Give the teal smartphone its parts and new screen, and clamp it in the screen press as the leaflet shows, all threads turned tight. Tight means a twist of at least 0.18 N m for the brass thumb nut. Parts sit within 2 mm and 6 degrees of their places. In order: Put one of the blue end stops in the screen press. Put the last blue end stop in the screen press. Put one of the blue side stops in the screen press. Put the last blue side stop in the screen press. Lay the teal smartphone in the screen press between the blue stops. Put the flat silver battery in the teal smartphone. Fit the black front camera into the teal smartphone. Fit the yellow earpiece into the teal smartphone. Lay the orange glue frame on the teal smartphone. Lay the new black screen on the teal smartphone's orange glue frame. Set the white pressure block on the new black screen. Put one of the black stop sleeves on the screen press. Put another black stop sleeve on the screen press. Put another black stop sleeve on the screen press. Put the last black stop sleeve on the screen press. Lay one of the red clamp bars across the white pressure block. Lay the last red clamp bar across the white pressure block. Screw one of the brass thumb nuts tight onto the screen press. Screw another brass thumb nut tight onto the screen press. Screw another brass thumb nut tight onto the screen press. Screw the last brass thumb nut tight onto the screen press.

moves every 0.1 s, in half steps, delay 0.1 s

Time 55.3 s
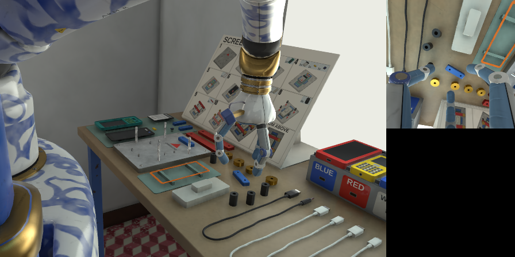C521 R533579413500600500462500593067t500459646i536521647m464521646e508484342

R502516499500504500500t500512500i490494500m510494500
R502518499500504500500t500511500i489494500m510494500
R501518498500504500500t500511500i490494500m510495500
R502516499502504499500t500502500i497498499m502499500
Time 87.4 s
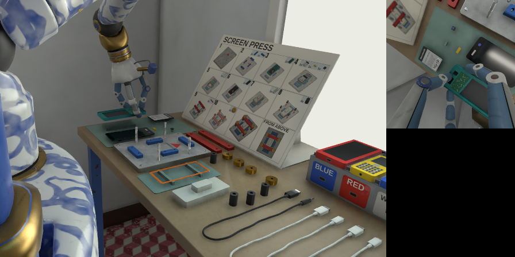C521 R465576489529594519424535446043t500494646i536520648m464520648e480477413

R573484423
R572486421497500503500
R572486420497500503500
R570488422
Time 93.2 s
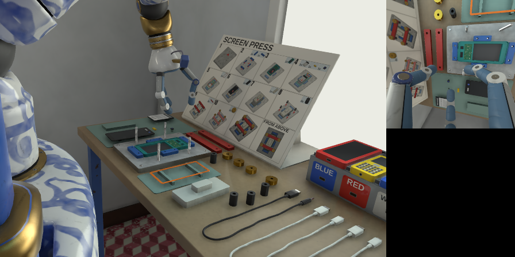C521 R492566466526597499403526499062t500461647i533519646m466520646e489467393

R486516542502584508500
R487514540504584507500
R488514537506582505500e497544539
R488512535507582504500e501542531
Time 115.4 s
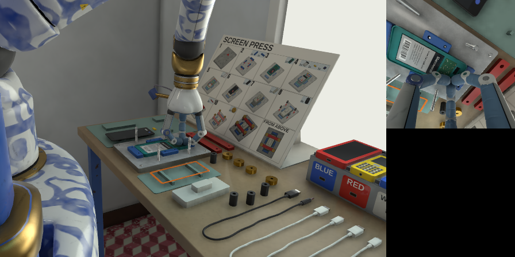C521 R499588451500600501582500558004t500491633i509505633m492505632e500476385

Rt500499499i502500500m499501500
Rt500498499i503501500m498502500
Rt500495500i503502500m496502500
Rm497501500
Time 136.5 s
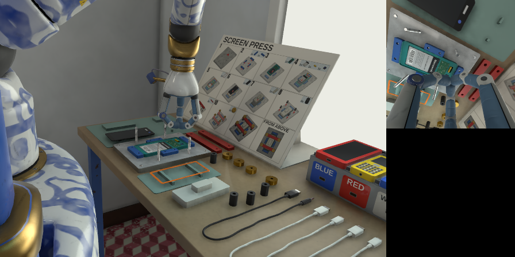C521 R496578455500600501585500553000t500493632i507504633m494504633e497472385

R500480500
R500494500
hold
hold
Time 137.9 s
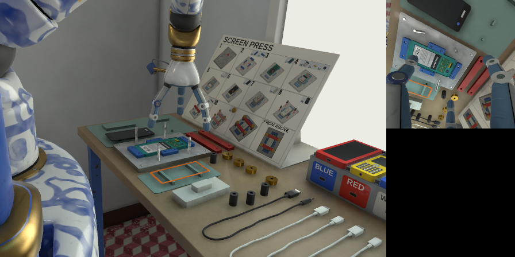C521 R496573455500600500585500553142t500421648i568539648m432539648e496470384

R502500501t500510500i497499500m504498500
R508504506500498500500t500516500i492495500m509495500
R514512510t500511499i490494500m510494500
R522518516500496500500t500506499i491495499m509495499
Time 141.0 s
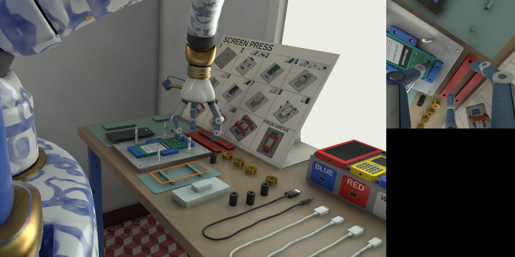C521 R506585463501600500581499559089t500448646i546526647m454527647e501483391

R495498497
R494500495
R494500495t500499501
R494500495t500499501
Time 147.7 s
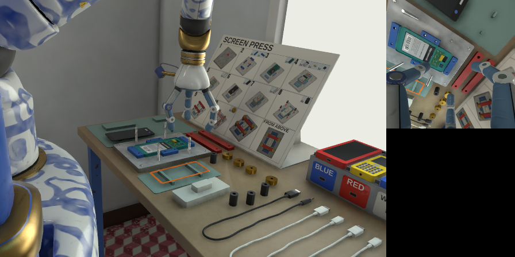C521 R501574456501600501581499558090t500447646i546526647m454527647e499473384

R489492497
hold
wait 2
Rt500498501i501501500m498501500
Rt500491502i508504501m492504501
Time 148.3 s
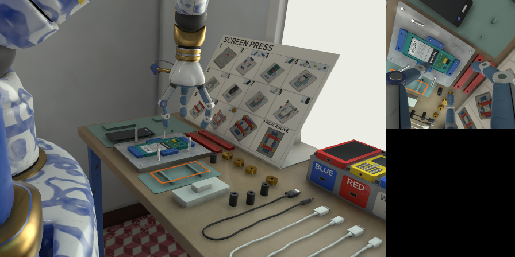C521 R499573455500600500581499558090t500447646i546526647m454527647e498471383

Rt500484503i516509502m484509502
Rt500478500i520512500m480511500
Rt500481498i517510498m483510498
Rt500488498i510506498m490506498
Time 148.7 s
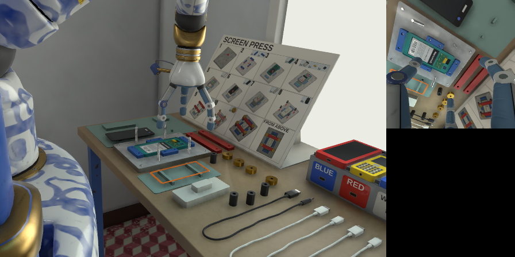C521 R499573455500600500581499558131t500427648i564537648m436537648e498471383

hold
Rt500498500
Rt500499500
R498500501t500510500i495497500m505497500
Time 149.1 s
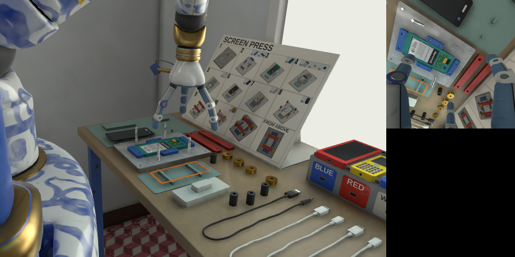C521 R499573455500600500581499558142t500418647i571541646m429541646e498471383

Rt500512500i490494500m510494500
Rt500511499i490494500m510494500
R500500500t500507500i490494500m510494500
Rt500506500i490494500m510494500
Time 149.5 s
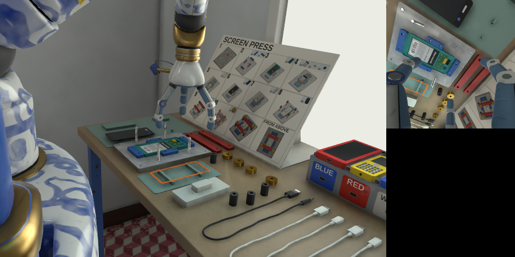C521 R499573455500600500581499558123t500431647i560535647m440535647e498471383

Rt500505500i490494500m510494500
Rt500505500i490494500m510494500
Rt500506500i490494500m510494500
Rt500507500i490494500m510494500
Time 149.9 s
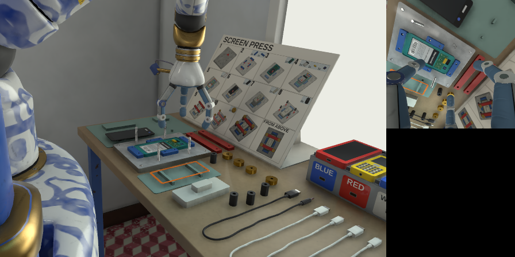C521 R499573455500600500581499558100t500438647i548528647m452528647e498471383

Rt500508500i490494498m510494498
Rt500509499i490494493m510494493
Rt500509500i490494490m510494490
Rt500509500i489494489m511494489
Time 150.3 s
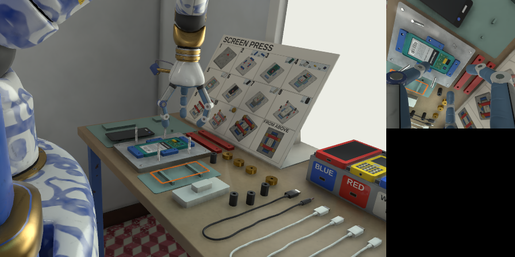C521 R499573455500600500581499558072t500448647i535520642m465520642e498471383

Rt500511495i490494492m510494492
Rt500512490i491495496m509495496
Rt500511487i492496498m508496498
Rt500512491i490495500m510495500
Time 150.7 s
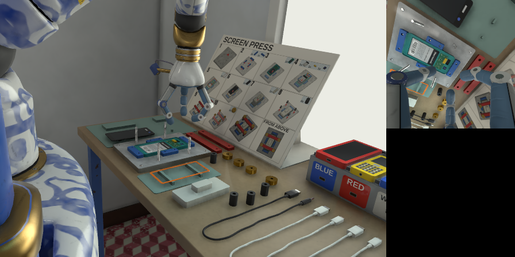C521 R499573455500600500581499558044t500463639i523513633m477513633e498471383

Rt500509496i495497500m505497500
Rt500507499i496497500m505497500
Rt500505499i497498499
Rt500505500i498499500
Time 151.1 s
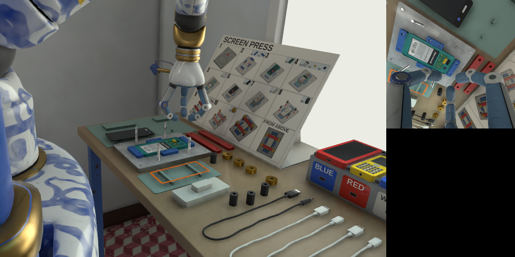C521 R499573455500600500581499558026t500474633i516509633m484509633e498471383

Rt500507500
Rt500506500
Rt500503500
Rt500501499i497498498m503498498
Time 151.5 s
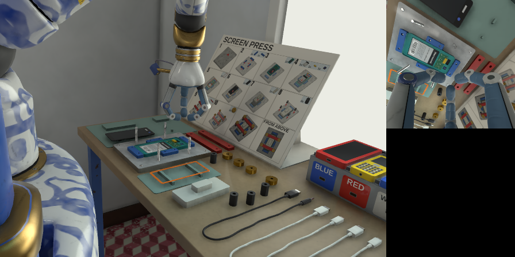C521 R499573455500600500581499558019t500481633i515508633m486508633e498471383

Rt500502500i499500500m500500499
R500500500m499500500
R500502500i501501501m499501501
hold
R498504499500502500500i501500500
R498506499
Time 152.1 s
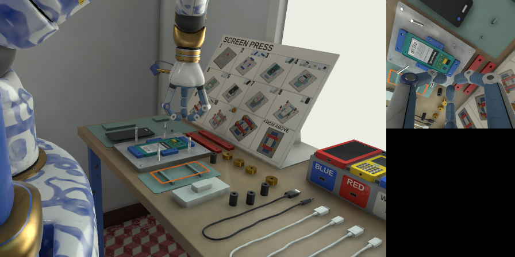C521 R499573455500600500582499558017t500483633i514508633m486508633e498471383

R496506499
R496506499
R496508499
R496508499
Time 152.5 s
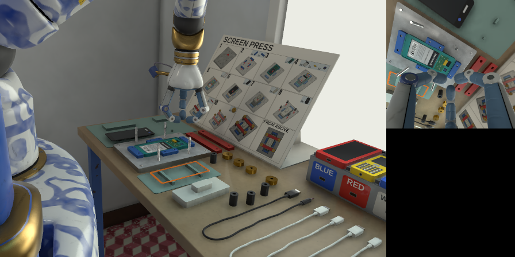C521 R498575455500600501582499557017t500483633i514508633m486509633e498472384

R496510499
R496510499
R496512499
R495512497
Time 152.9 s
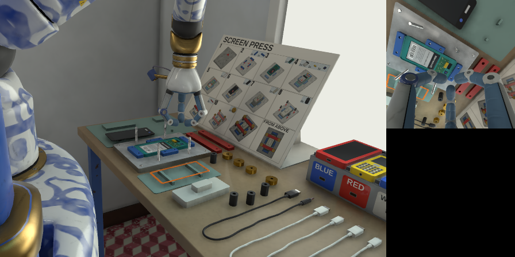C521 R497577455500600500582500557017t500483633i514508633m486509633e498472384

R495512497
R494510500
R494510500
R496510499
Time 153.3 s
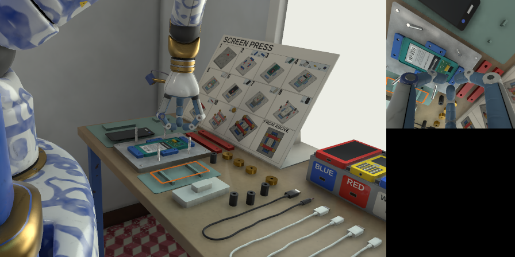C521 R496580455500600500582500557017t500483633i514508633m486509633e498473385

R496510499
R496510499500502500500
R498508499
R498506499
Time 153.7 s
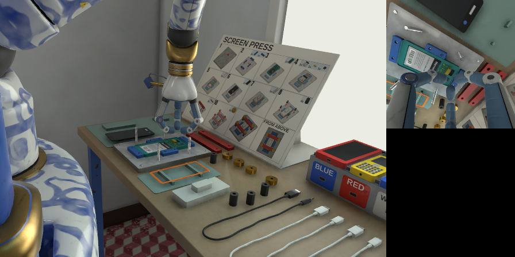C521 R495582455500600500582500557017t500483633i514508633m486509633e498474386

R498506499
R496506499
R496506499
R498506499
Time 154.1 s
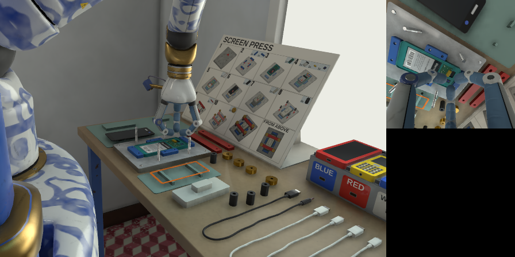C521 R494583454500600500582500557017t500483633i514508633m486509633e498475386

R498506499
hold
R498502501
R498502501
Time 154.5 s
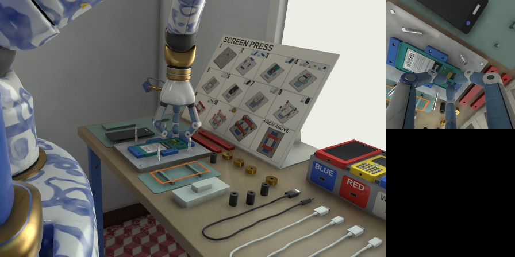C521 R494584454500600500582500557017t500483633i514508633m486509633e499475387

hold
R499502498
hold
hold
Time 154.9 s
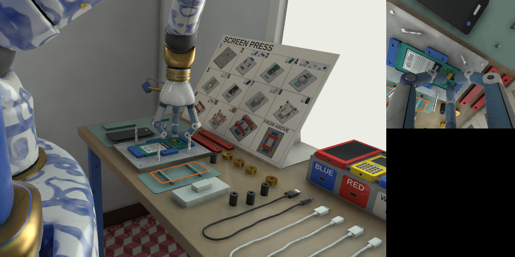C521 R494585454500600500582500557017t500483633i514508633m486509633e499475387

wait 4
R500508500
R500514500
R500516500
R500512500
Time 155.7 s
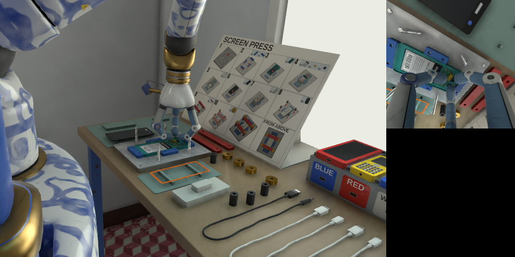C521 R494586454500600500582500557017t500483633i514508633m486509633e499476387

R498506501
hold
R500500500
hold
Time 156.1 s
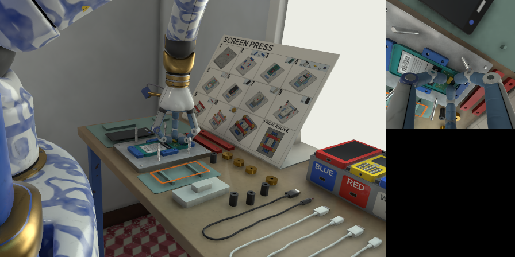C521 R494588454500600500582500557017t500483633i514508633m486509633e499477388

Rt500503500i497499500m502498500
Rt500505500i496498500m504497500
Rt500505500i496497500m504497500
Rt500505500i496497500m505498500
Rt500505500i496497500m505498500
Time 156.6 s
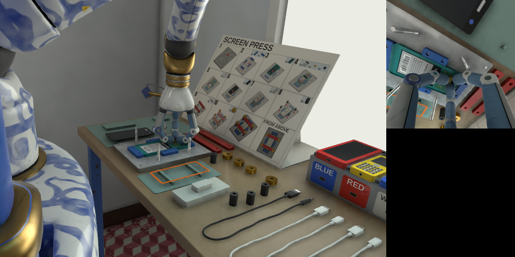C521 R494588454500600500582500557008t500488633i511506633m489506633e499477388

Rt500501499i498499498m502499498
Rt500502497i495498495m504497495
hold
Rt500502498i496498497m504497497
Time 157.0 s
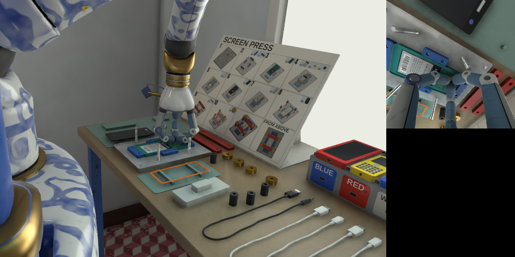C521 R494588454500600500582500557008t500489633i511506633m490506633e499477388

R500498500
hold
R500494500
R500490500
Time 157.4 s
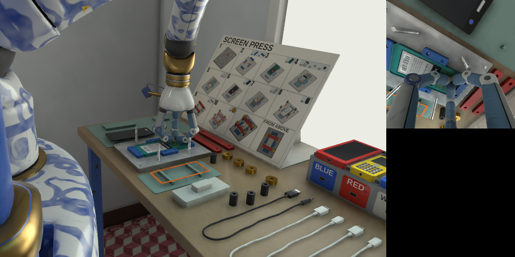C521 R494588454500600500582500557008t500489632i511506633m490506633e499477388

R502486501
R506486505500498500500
R508494506500496500500
R511504507500496500500
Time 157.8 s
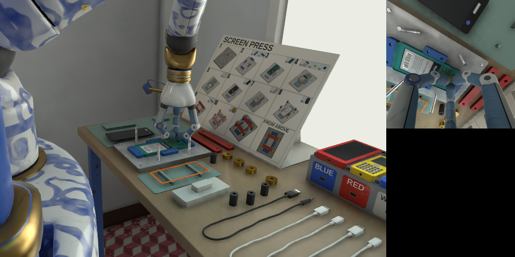C521 R494585455500600501582500558008t500489632i511506633m490506633e499476387

hold
hold
hold
hold
hold
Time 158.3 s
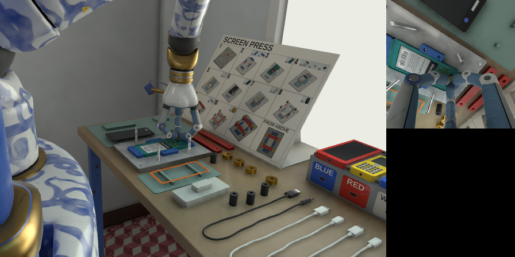C521 R496586455500600501581500559008t500489632i511506633m490506633e499477388

hold
R500502500
R501504502502498499500
R501508502
R500510500
hold
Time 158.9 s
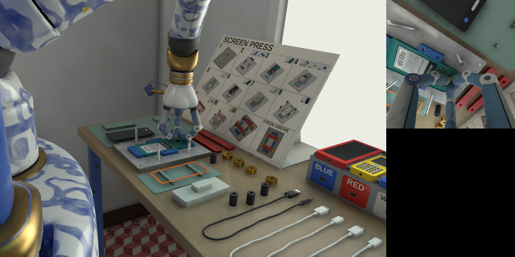C521 R496587456500600501580499559008t500489632i511506633m490506633e500478388

hold
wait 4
R499500498
hold
hold
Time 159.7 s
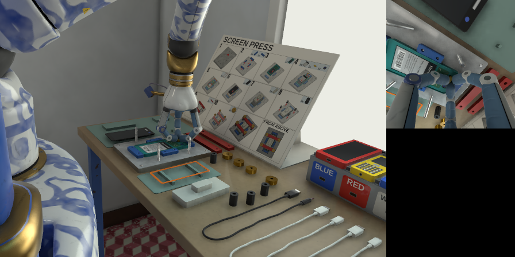C521 R496588456500600501580499559008t500489632i511506633m490506633e500478388

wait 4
R498500501
hold
Rt500502499i495498497m505497496
hold
hold
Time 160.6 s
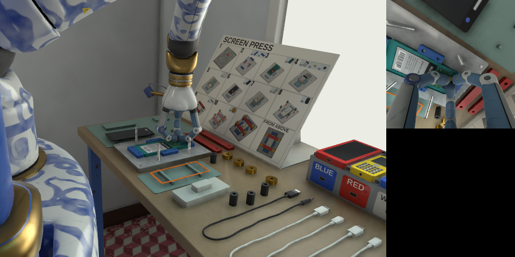C521 R495588456500600501580499559008t500489632i511506633m490506633e500478388

hold
hold
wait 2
R502500501
hold
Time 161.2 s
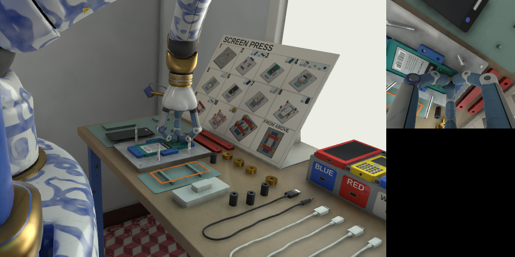C521 R495588456500600501580499559008t500489632i511506633m490506633e500478388

R500500500
hold
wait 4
Rt500501500i498499499m502498499
Rt500501500i499500500m501500500
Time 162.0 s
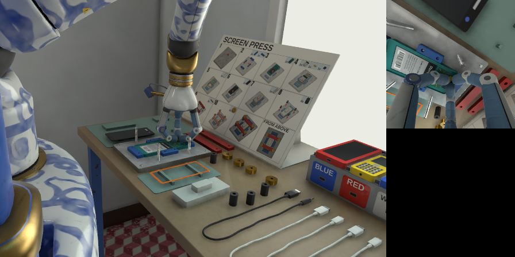C521 R496588456500600501580499559008t500489633i510506633m490506633e500478388

Rt500499500i501501500m499501500
Rt500498500i502501500m498501500
Rt500497500i503501500m497502500
Rt500496500i503502500m496502500
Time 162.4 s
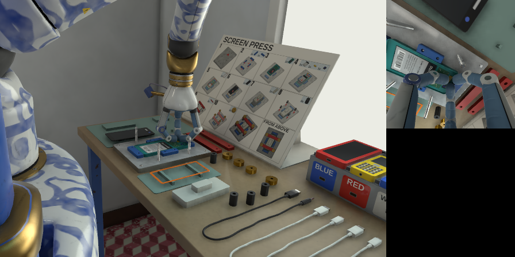C521 R496588456500600501580499559010t500487633i511507633m489506632e500478388

hold
Rm497502500
hold
Ri501500500
Rm500500501
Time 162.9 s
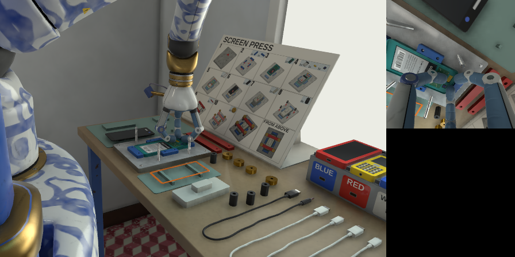C521 R496588456500600501580499559017t500484633i514508632m485509632e500478388

hold
hold
Rm501500500
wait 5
Rm500499501
hold
hold
Rm499500500
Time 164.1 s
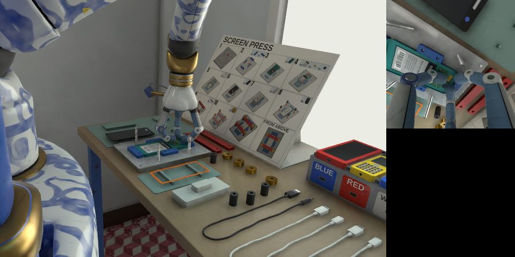C521 R496588456500600501580499559017t500484633i514508632m486508633e500478388

hold
hold
R500482500
R500462500m499501501
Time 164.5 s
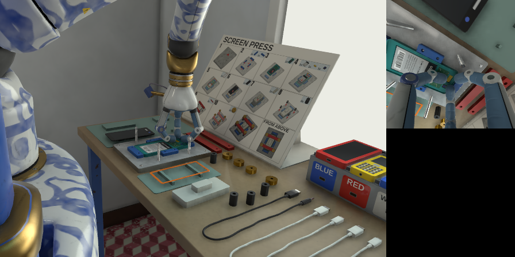C521 R496588456500600501580499559017t500484633i514508632m486508632e500478388

R500446500
R501440502
R500448500
R500464500m501500499
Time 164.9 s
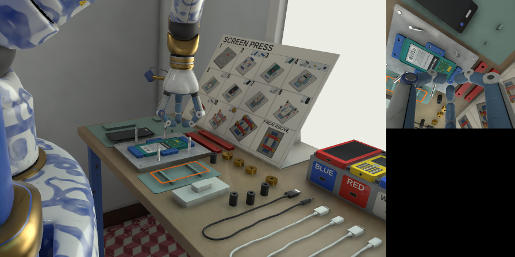C521 R496576456501600502581499559017t500484633i514508632m485508633e498473385

R500482500
hold
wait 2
Rt500497502i502502503m498501503
Rt500484511i514508512m486508512
